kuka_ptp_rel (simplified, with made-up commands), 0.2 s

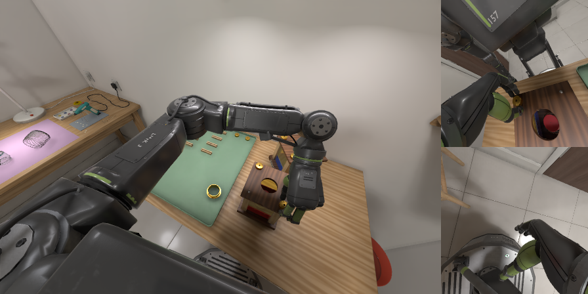R joints -35 14 -4 41 -93 8 -133, -64 -312 445, 37 52 -77, -37 -67 -64, 96, tips 15 -12 123, 21 106 124, 4 106 125, -13 107 122, -28 104 102. L joints 87 0 -86 85 123 -90 -85, 296 -94 1018, 0 0 -100, 99 16 0, 28, tips 16 -25 124, 24 -68 125, 6 -69 125, -10 -43 56, -22 -41 51. Torso joints 457. Base. Head 19 48. Camera 94 23 1424, 63 22 -74, 32 -95 0

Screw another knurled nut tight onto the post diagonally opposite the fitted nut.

R: PTP_REL {A1 0.11, A2 -0.11, A3 0.27, A4 -0.23, A5 0.51, A6 0.11, A7 -0.80}
L: PTP_REL {A1 0.05, A2 6.27, A3 -0.18, A4 7.81, A5 -2.98, A6 11.81, A7 16.99}
L: GRIP(29.8)
L: SET_index({index_x 0.1, index_y -1.4, index_z 0.1})
L: SET_ring({ring_x 0.7, ring_y 2.3, ring_z 4.7})
L: SET_little({little_x -0.6, little_y 0.6, little_z 2.8})
